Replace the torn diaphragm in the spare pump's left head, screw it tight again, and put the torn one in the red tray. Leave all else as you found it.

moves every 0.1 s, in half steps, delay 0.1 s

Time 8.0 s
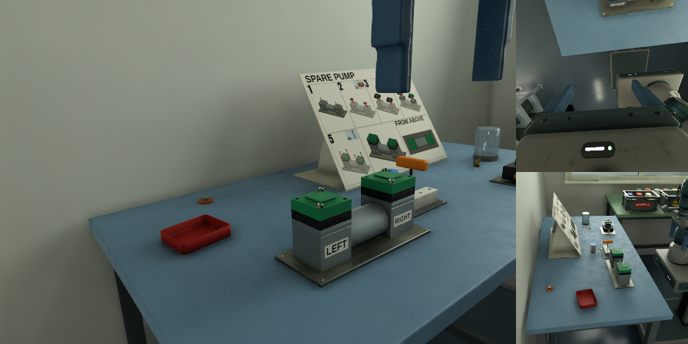C515 R537506318499600500583501555110e625442314

hold
B505500500
B519500500
B535500500
B547500500
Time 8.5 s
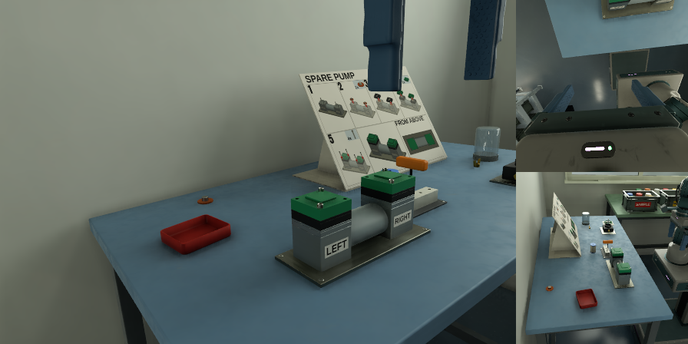C515 R535506321499600500583501555110e624442316

B547500500
B538500500
B520500500
hold
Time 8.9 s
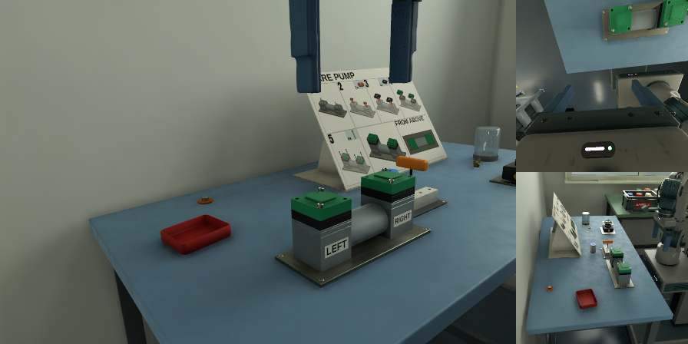C515 R525506336500600500584501555110e615442330

hold
hold
hold
hold
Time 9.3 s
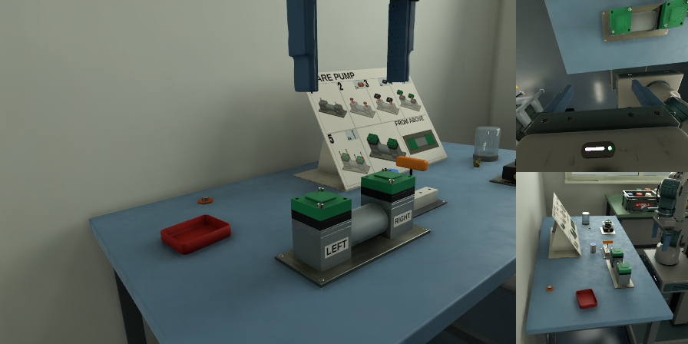C515 R526506336499600500583501555110e614442331

hold
hold
R509506514
R520512532500500500460
R536520559500500500460
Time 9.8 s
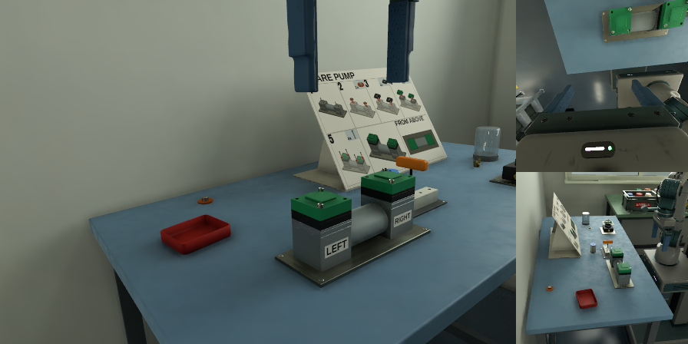C515 R526507337499600500583501555110e614442331

R547528577500500500460
R556532591500500500474
R557534595
R557534595
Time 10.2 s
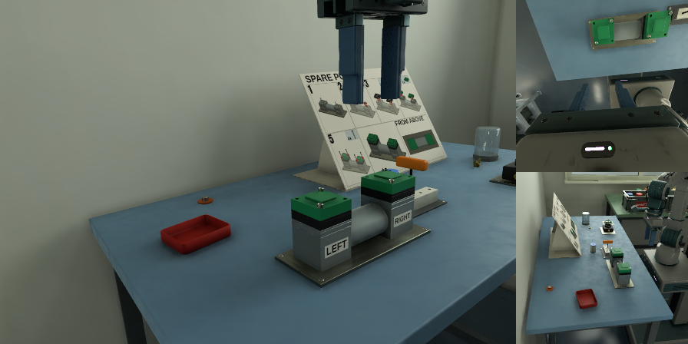C515 R535512351499600500583501555043e620442331

R556536593
R557534595
R557534595
R557536595501502499500
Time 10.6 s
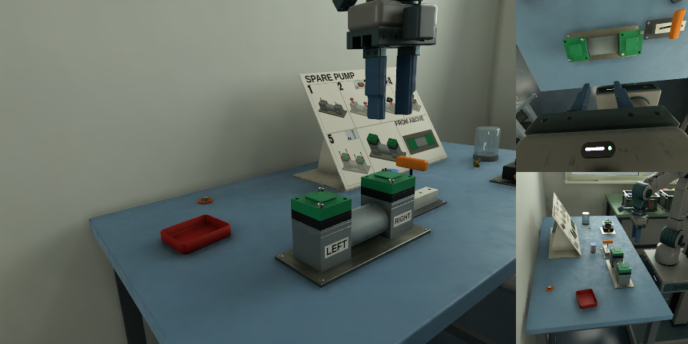C515 R546519370499600500583501555043e624442332

R557536595
R557536595
R557534595
R556534593
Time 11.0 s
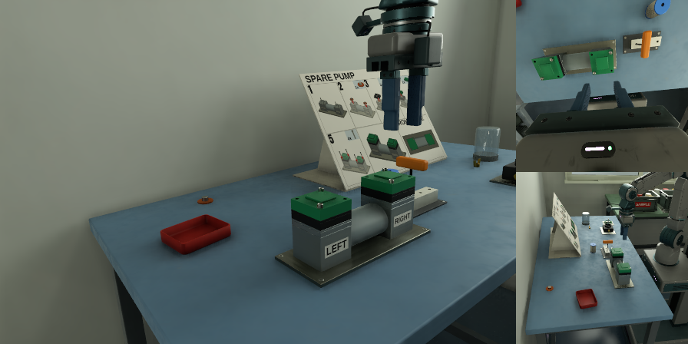C515 R558526389500600500584500555043e622442333

R554534592
R550530582
R542528570
R526522545
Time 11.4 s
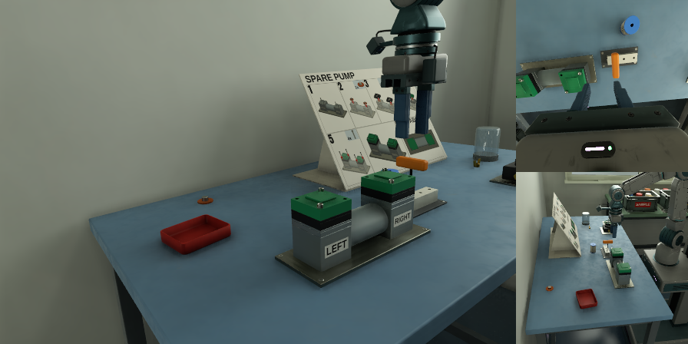C515 R569533407500600500584500555043e615442339

R512518522
R505508507
hold
hold
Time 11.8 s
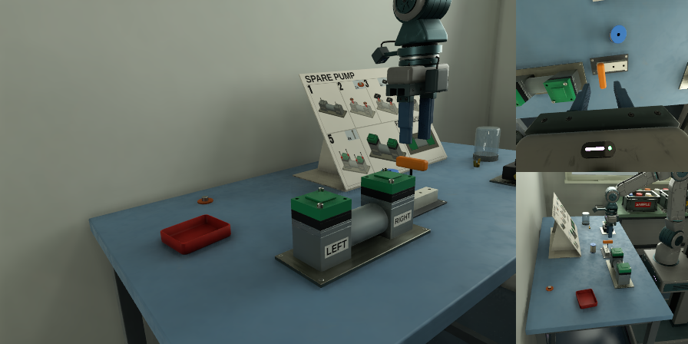C515 R572536413500600500584500554043e611443342

hold
hold
R497518503499498499500
R496540504
R496568507499498499500
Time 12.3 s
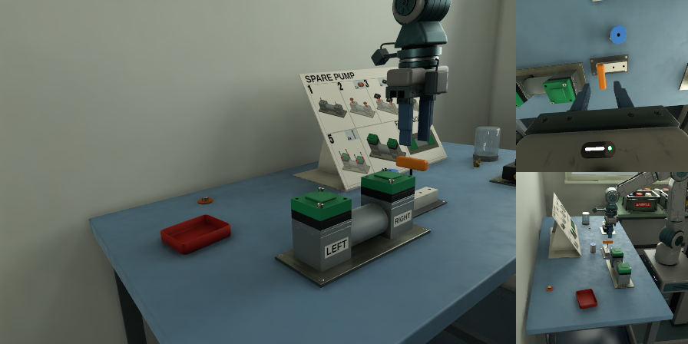C515 R572538413500600500583500555043e611443342

R495582506499496501500
R497578503
R499562501
R501540499
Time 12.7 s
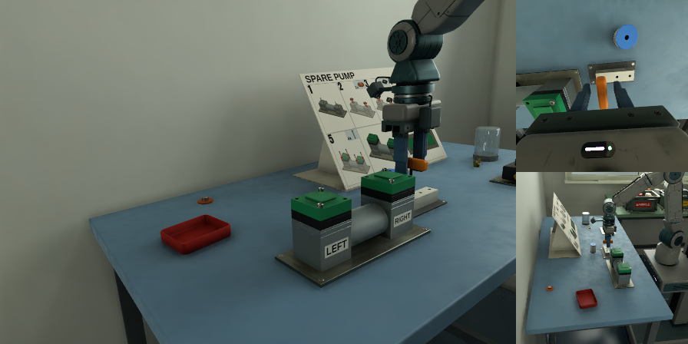C515 R571553414500600499582500557043e603445348

R500524500
R500512500
hold
hold
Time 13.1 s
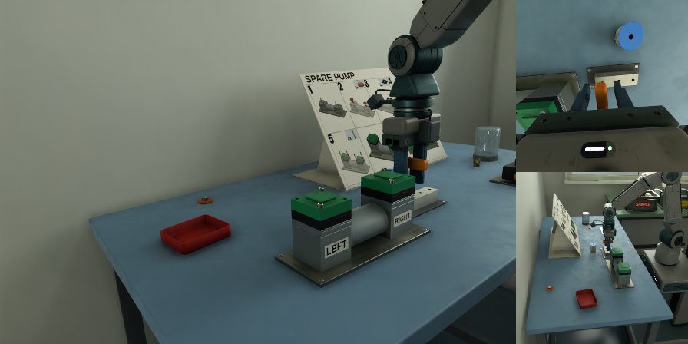C515 R572558414500600499582500557043e600446351

hold
R500500500500500500460
R500500500500500500460
R500500500500500500477
hold
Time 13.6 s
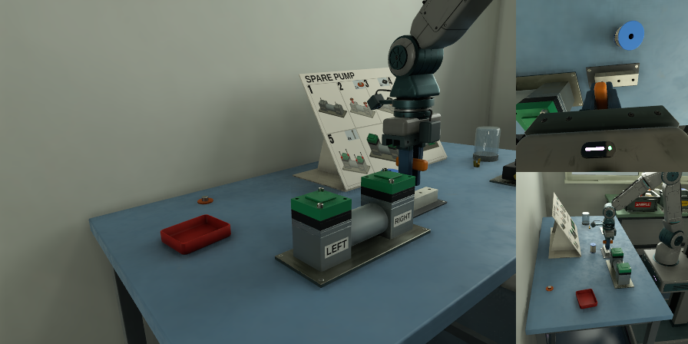C515 R572558414500600499582501557015e600446351

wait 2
R501494501
R500488503
R500480500
R500470500
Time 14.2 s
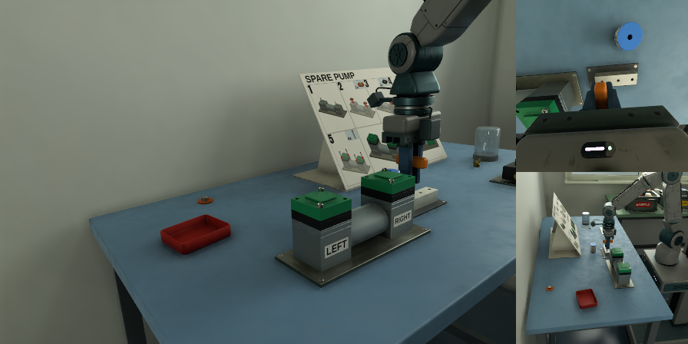C515 R571556414500600499582501557015e601446350

R500452500
R500438500
R500438500
R500448500
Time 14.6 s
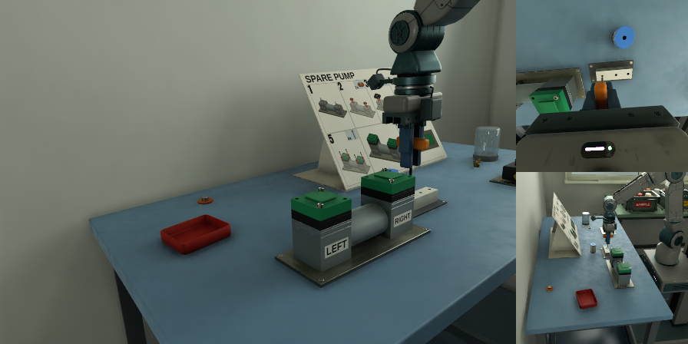C515 R571547414500600499582501557015e605444347

R500466500
R500478500
hold
R500496500
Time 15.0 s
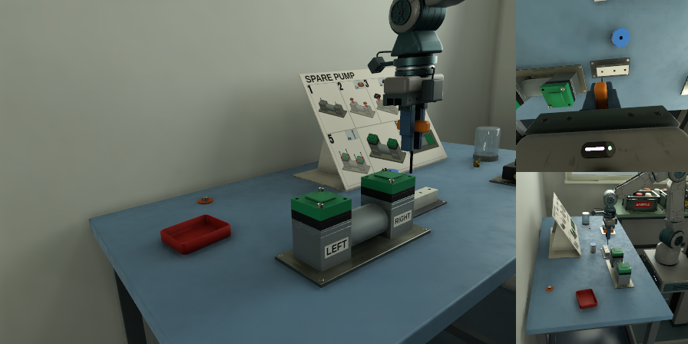C515 R571540414500600499582501557015e608443344

hold
hold
R500482500500512500500
R497462497501526499500
R484434488501544499500
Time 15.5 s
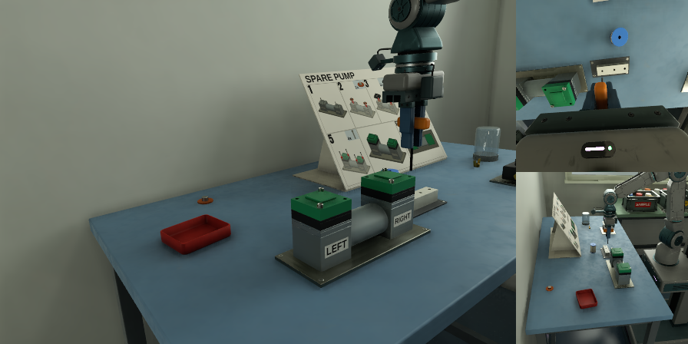C515 R571538414500600499585500552015e609443344

R466422475500560500500
R443430459500570500500
R425452446500572500500
R410476435500574500500
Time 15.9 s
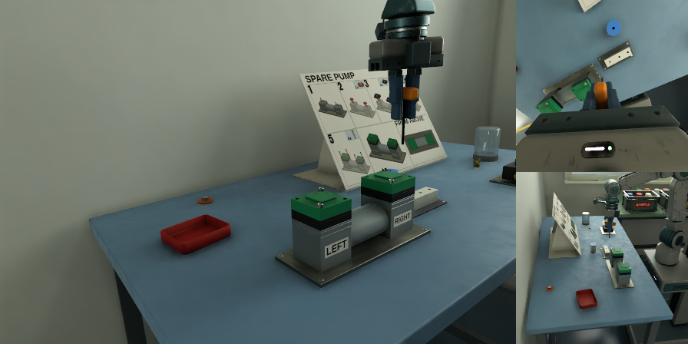C515 R563524408500600500599500514015e613442340

R407492433500576500500
R406500431500576500500
R404500433501574501500
R404500433501574501500
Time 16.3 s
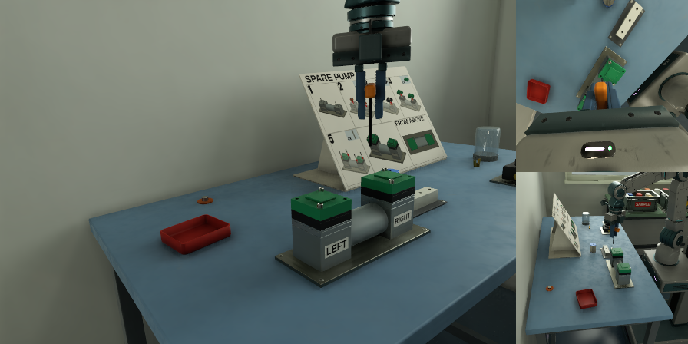C515 R545522395500600500593499463015e610443339

R409500434501574501500
R419502441500566500500
R432502450500556500500e459508492
R457504470500536500500
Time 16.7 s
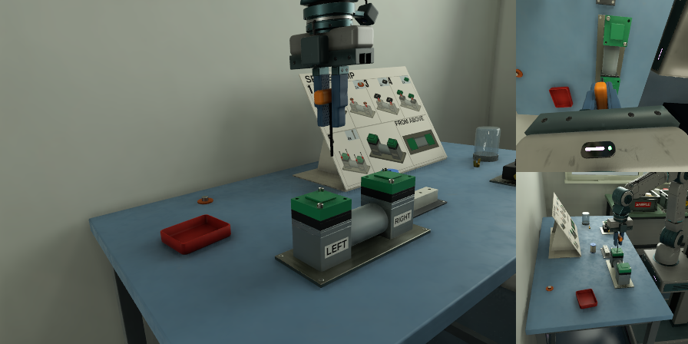C515 R527522382500600500566500425015e602444339

R479510484500518500500
R496508499
R500504500
hold
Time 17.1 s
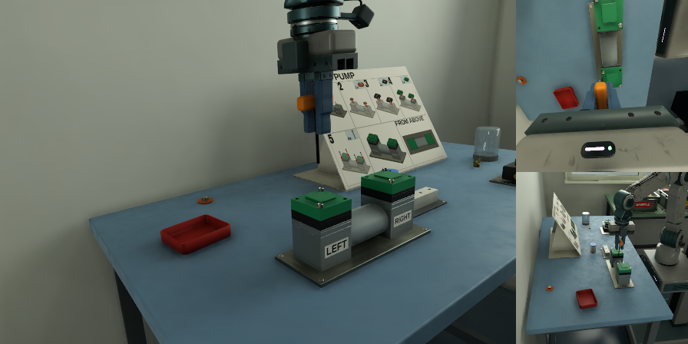C515 R523524379501600500556500417015e598445338

hold
hold
R501512499
R503524497
R503538497
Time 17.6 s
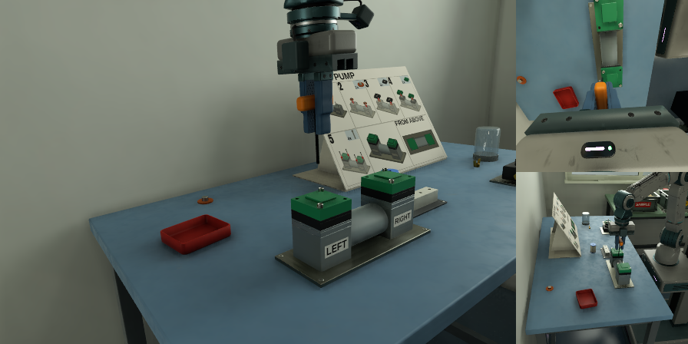C515 R523525379500600500556500417015e598445338

R503542497
R501534499
R501518499
R500508500
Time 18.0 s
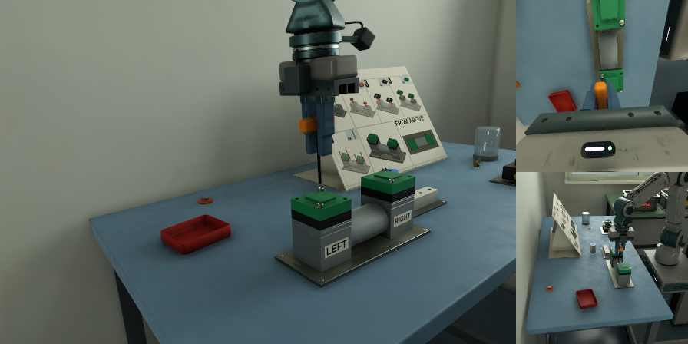C515 R523532379501600500556499417015e596445339

R500508500
R500508500
R500508500
hold
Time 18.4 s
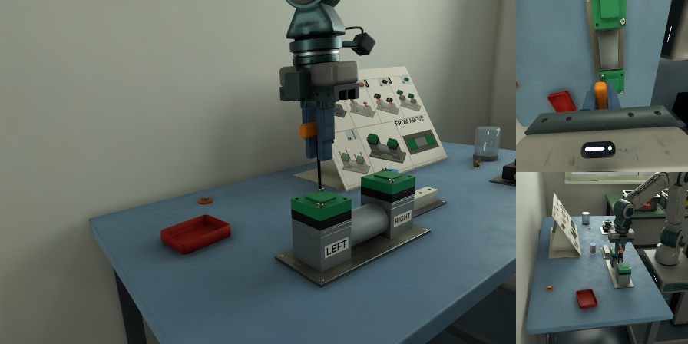C515 R523533379500600500556500417015e596445339

hold
R500500500
R500488500
R500474500
R501464501
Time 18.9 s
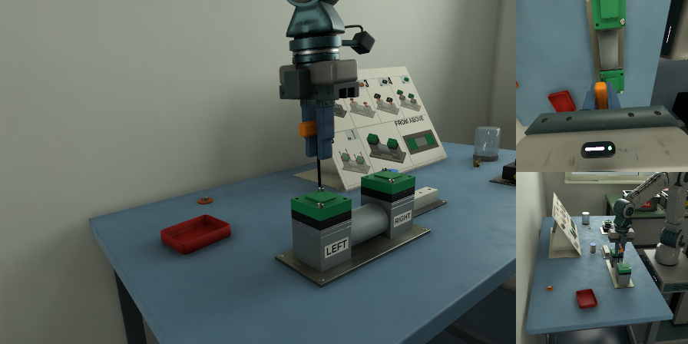C515 R523532379501600500556500417015e596445339

R501470501
R500484500
hold
hold
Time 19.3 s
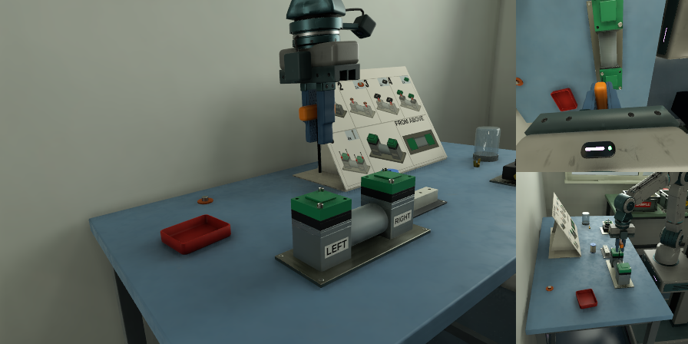C515 R523527379500600500556500417015e598445338

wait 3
R501512501
R501524501
R501530501
R503524500
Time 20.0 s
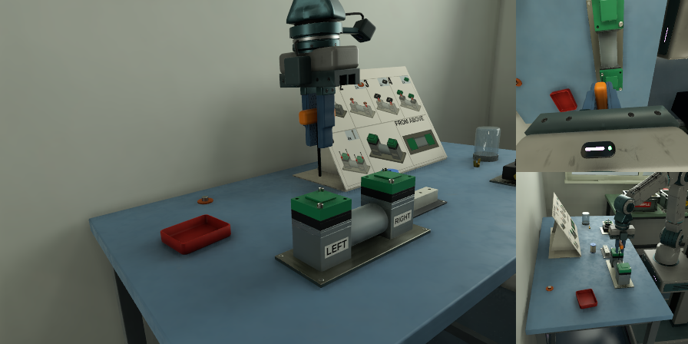C515 R523529379500600500556500417015e597445338

R503516500
R500510500
R500508500
R500508500
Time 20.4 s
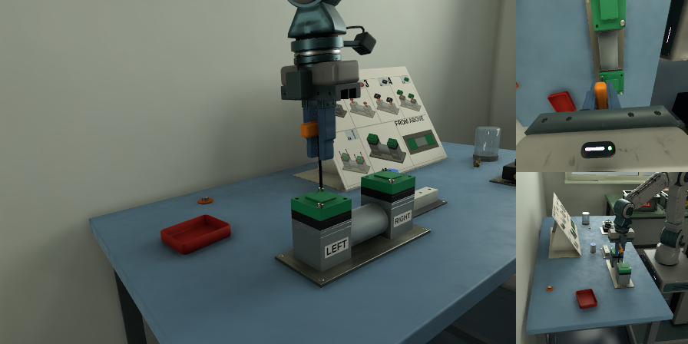C515 R524533379500600500556500417015e596445339

R500506500
hold
hold
R500502500500454500500
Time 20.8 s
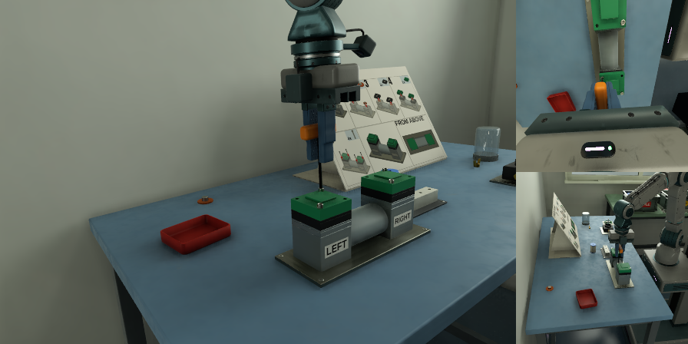C515 R524534379501600500556500417015e596445339

R500502500499408501500
R500502500499380501500
R500504500499378499500
R500504500499376499500
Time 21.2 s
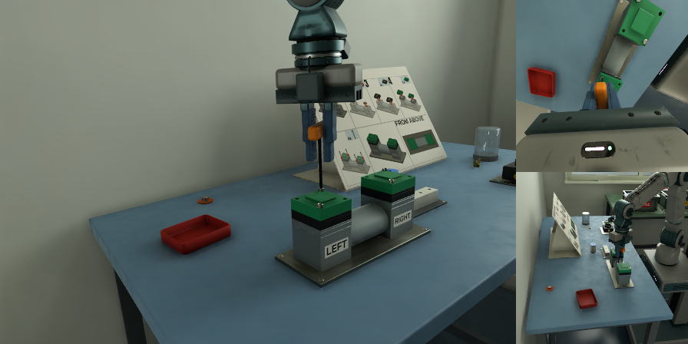C515 R524534379500600500593500463015e597445339

R500504500499376499500
R500504500499378499500
R500504500500378500500
R500504500500378500500
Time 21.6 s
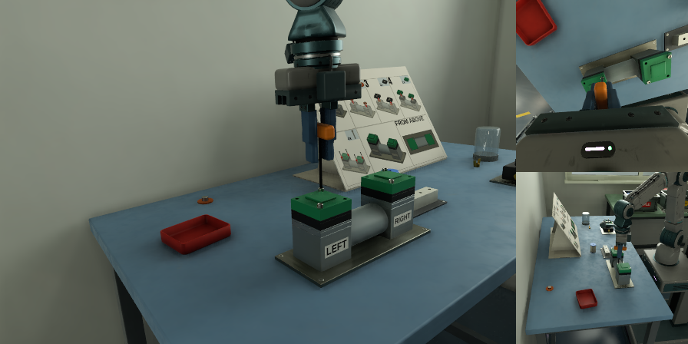C515 R524534379500600500590500545015e597445340

R501504501500376500500
R500504503499378499500
R500504503499378499500
R500504503499378499500
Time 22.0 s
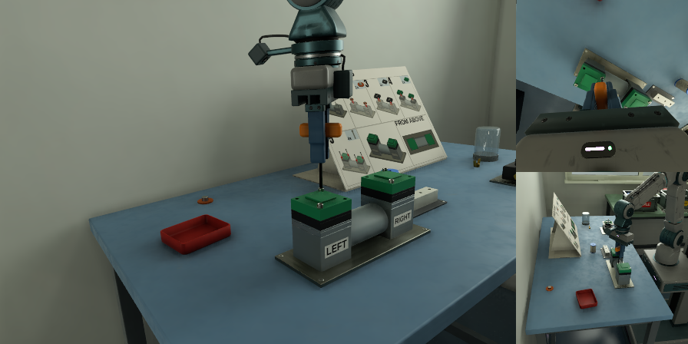C515 R524534379500600500527500596015e597445341

R501504501500376500500
R500504500500376500500
R500504500500378500500
R500504503500378500500
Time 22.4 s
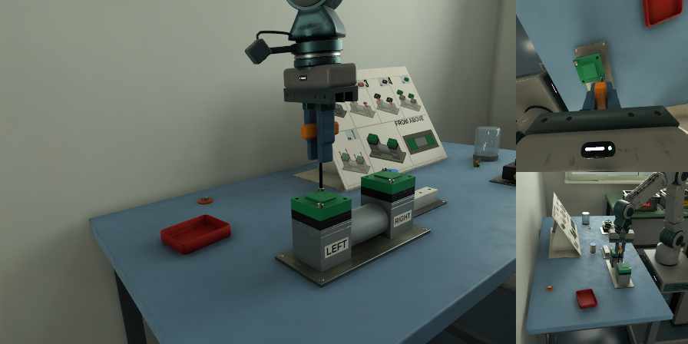C515 R524534379500600500446500584015e598445342

R500504503500382500500
R500504503500400500500
R500504503500424500500
R500504503500456500500
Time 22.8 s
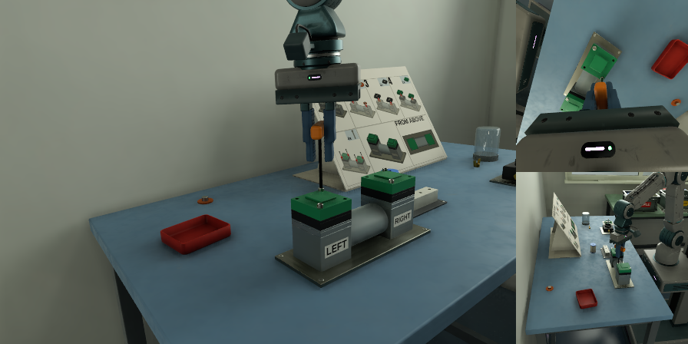C515 R524534379500600500403501526015e598445343

hold
hold
hold
R500496503501510501500
R500488503501528501500
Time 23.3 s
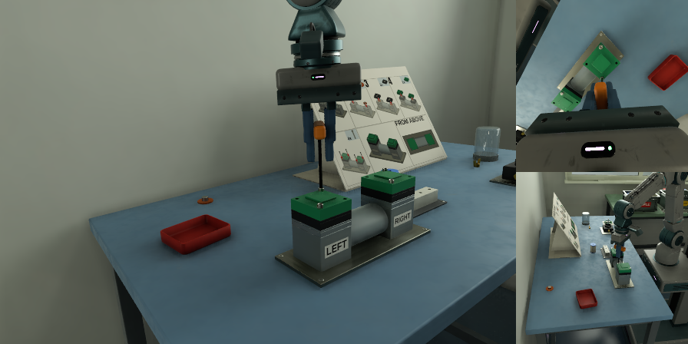C515 R524534379500600500401500513015e598445344

R500486503501564501500
R499490501503596500500
R499498499501616499500
R500500500500620500500
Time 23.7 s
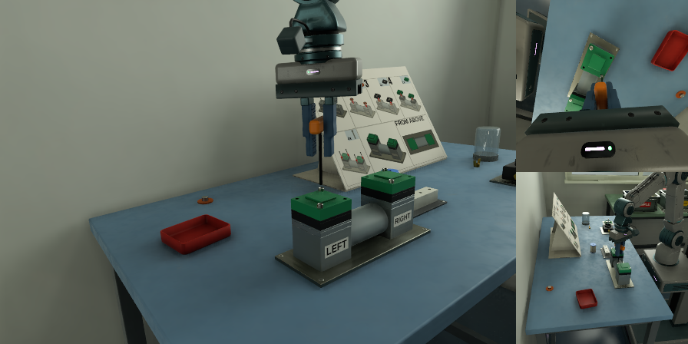C515 R524532379500600500413500550015e599445343

R501500501500622500500
R500500500501622501500
R499500499500620500500
R501500499500620500500
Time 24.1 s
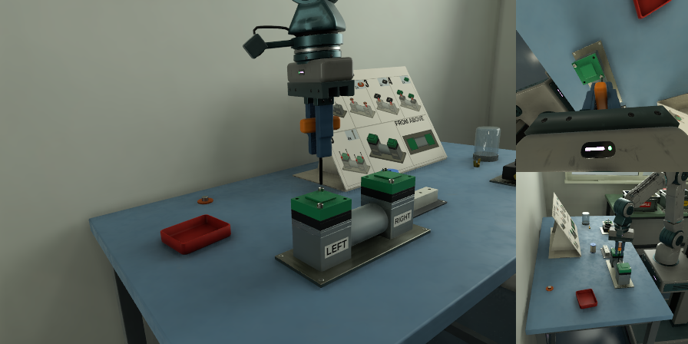C515 R524532379500600500479500598015e598445342

R501500501500622500500
R500500500503622500500e494500489
R500500500503622500500
R500500497501620501500
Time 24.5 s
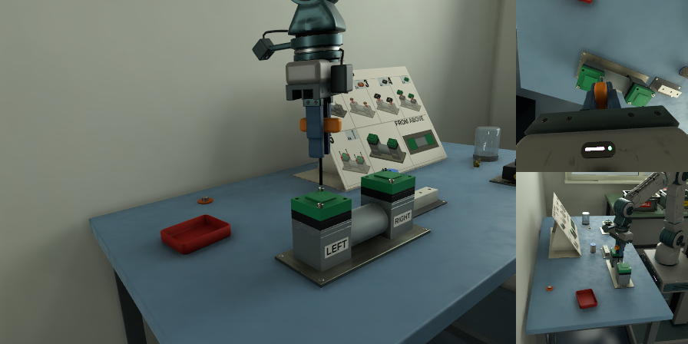C515 R524532379500600500559500581015e598445341

R501500501500622500500
R500498500500620500500
R500500500500622500500
R500500500501622501500
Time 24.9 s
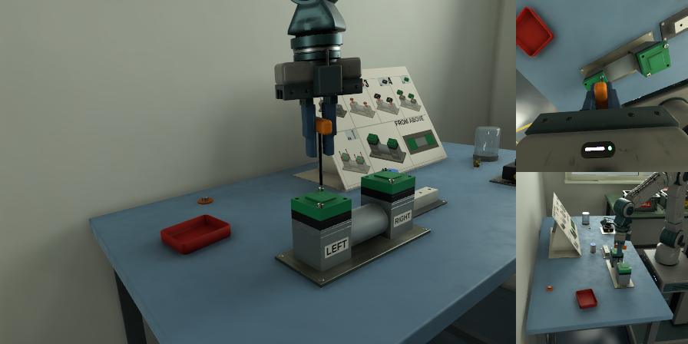C515 R524532379501600500599499511015e597445340

R501500501501622501500
R500498500501616501500
R500500500500596500500
R500500500500574500500
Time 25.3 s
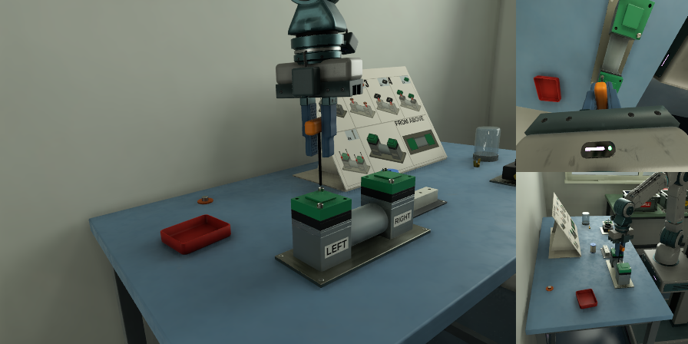C515 R524532379500600500575500434015e597445339

R500502500501556499500
R501502499501546499500
R501508499500532500500
R500512500500520500500
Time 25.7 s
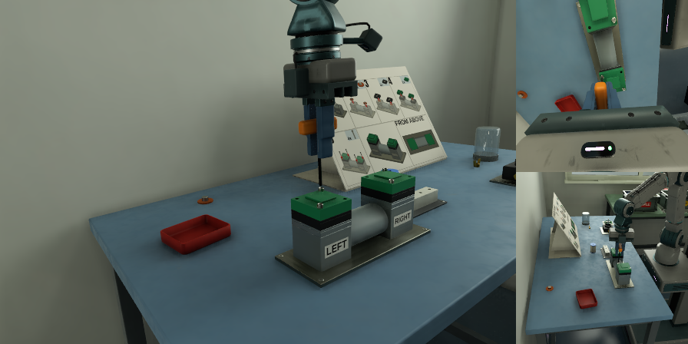C515 R524532379501600500540500408015e597445339

R500510500501510501500
R500504500
hold
hold
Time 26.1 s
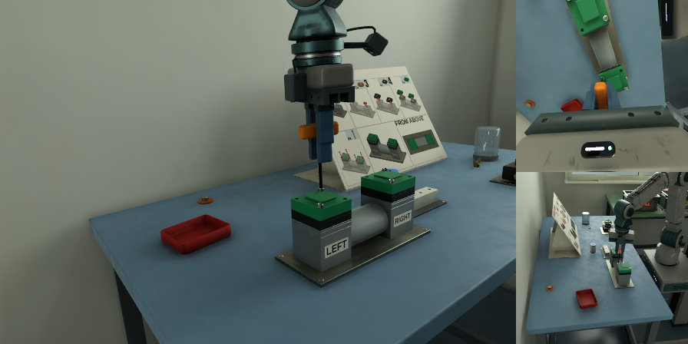C515 R524534379500600501531501405015e596445339

R499502501499454499500
R500502500499406499500
R500502500499380499500
R500502500499378501500
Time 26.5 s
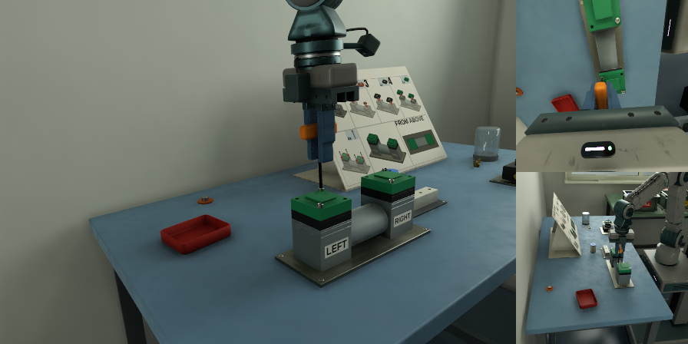C515 R524534379501600500557500418015e596445339

R500502500497378500500
R500502500499378499500
R500502500499378499500
R500502500500378500500
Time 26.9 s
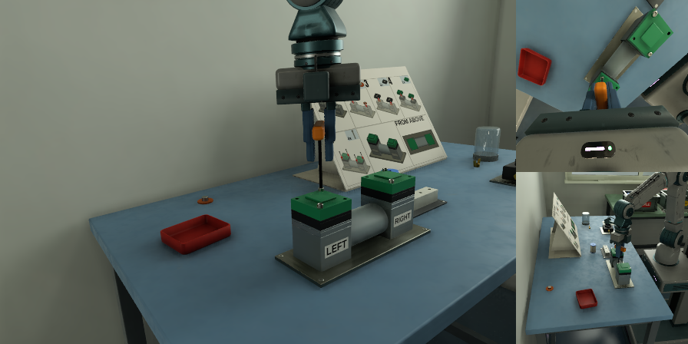C515 R524534379500600500599500488015e597445340

R500502500499378501500
R500502500499378499500
R500502500499380499500
R500502500499380499500
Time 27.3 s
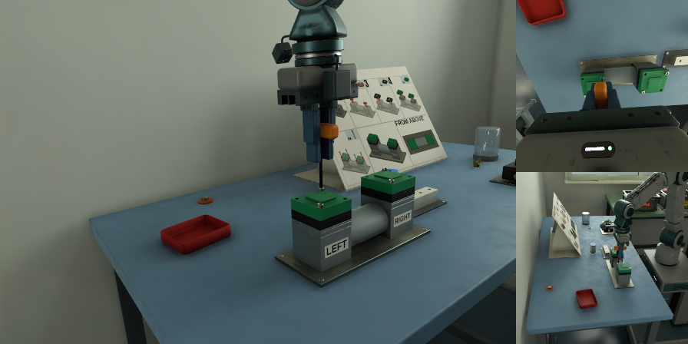C515 R524534379500600500575500566015e598445341

R501502501500378500500
R501502501500378500500
R501502501500378500500
R501502501499380499500
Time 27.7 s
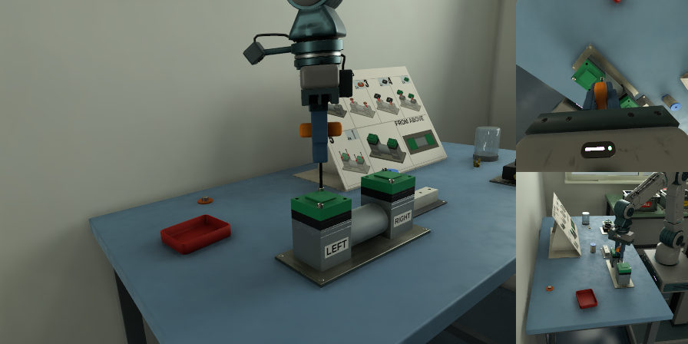C515 R524534379500600500502500600015e598445342

R501502501499380499500
R501502501500378500500
R501504501500378500500
R501504501500378500500
